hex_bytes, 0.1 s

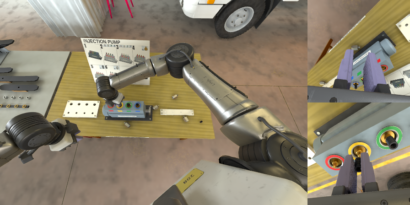R -208 595 242, 0 100 0, 94 0 -34, 11. L -318 472 43, 0 100 0, -56 0 83, 20. Base. Camera 791, 0 93 38, 100 0 0

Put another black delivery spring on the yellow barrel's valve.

8047FB80E800800800FEE800800800800800800C97800800800
